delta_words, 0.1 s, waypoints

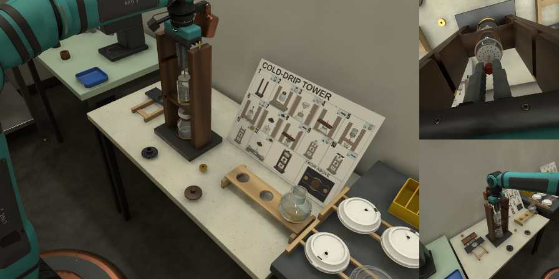R -75 503 909, 0 100 0, -67 0 74, 11. Base. Camera 804, 0 67 75, 100 0 0

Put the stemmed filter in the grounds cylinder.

R down 40 close 11 B500501500
